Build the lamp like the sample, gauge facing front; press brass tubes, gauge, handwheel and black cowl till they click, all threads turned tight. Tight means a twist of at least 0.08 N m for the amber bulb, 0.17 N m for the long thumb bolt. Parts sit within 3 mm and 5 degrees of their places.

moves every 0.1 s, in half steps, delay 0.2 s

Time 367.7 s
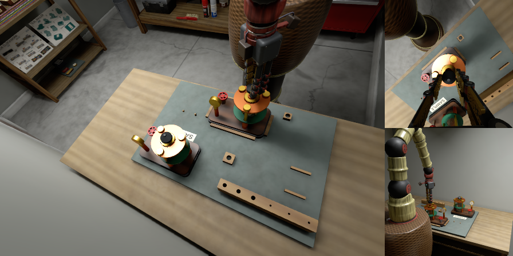C559 R526612345500600500541500409036e545457401

hold
hold
R500504503
R500512503501500502500
R501514504
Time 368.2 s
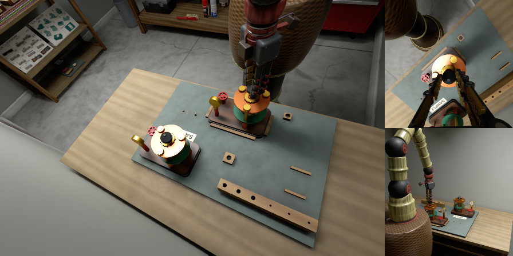C559 R527613346500600500541500409036e545457402

R503510503
R501504504
R500502503
R500502503
R500502503
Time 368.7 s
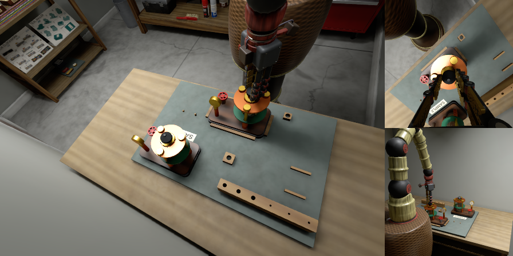C559 R527616346500600501541501409036e545459399

R500502503
R500502503
R500502503
R500498503
hold
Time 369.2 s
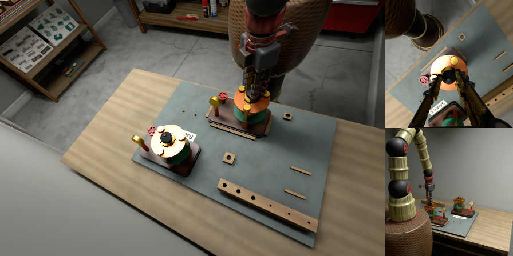C559 R527618346500600501541501409036e544459398

hold
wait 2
R500502503
R500506503
R500510503
R500510503
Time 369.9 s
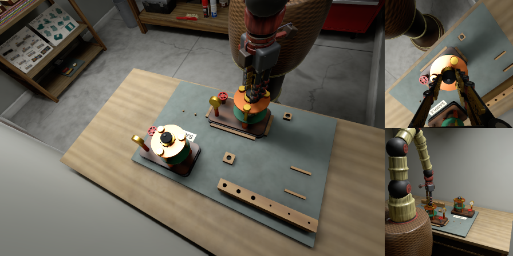C559 R527618346500600501541501409036e544460398

R501512504
R501518504
R501524504
R501528504
hold
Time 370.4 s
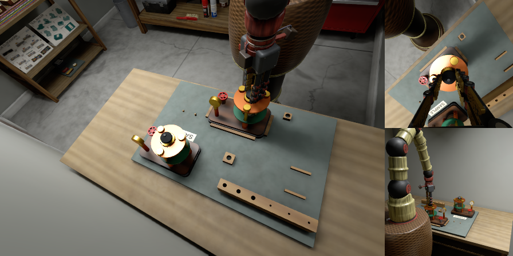C559 R527619346499600500541501409036e544461396

R501526504
hold
hold
R501510504
R501502504
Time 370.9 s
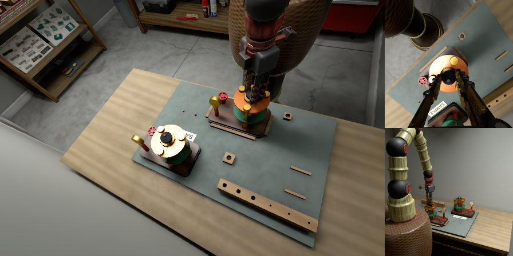C559 R527620346499600501541501409036e543462395

R501500504500500500490
hold
hold
hold
hold
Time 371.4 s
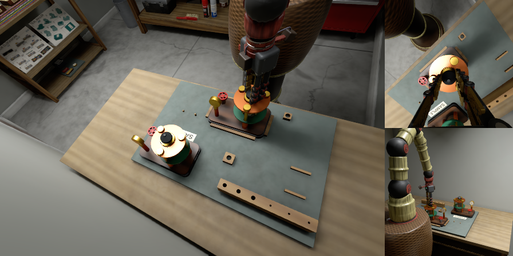C559 R527620346500600501541501409036e544461396

hold
R500496503
hold
hold
hold
R500496503500500500510
R500496503500500500509
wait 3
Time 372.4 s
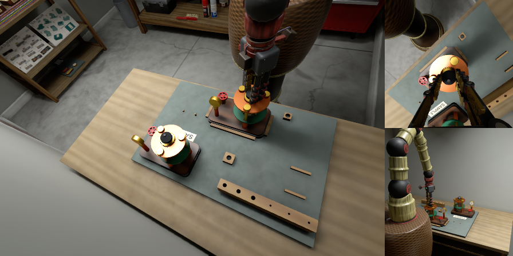C559 R527620346500600501541501409035e544461396

R501498504
R501498504
hold
R500490503
R501470502497500500500
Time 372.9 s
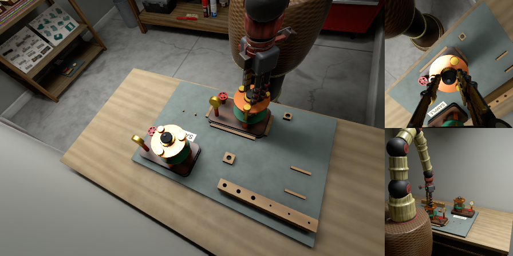C559 R527620346500600501541501409045e544461396

R501456502
R503458500
R503470500
hold
hold
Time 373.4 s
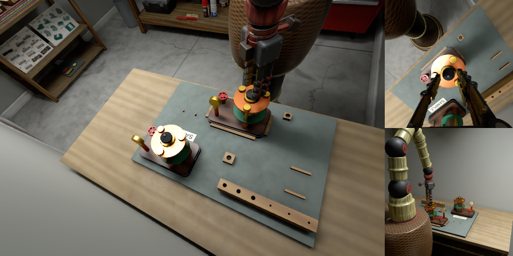C559 R527613345500600500541500409045e545457401

hold
hold
hold
hold
R499496506
